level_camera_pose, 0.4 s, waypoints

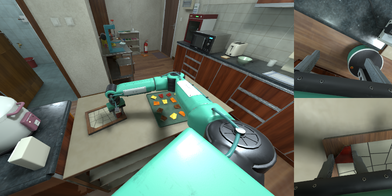R -203 568 451, 0 100 0, -84 0 -54, 44. L -637 370 -14, 0 100 0, 79 0 61, 110. Base. Head -37 42. Camera 1427, 0 67 74, 100 0 0
R449642363500600500416500446044 L341593246500600500579500561110 B500500500 E500500

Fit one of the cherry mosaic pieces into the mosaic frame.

R449642363500600500416500446034 L341592247500600500579500561110
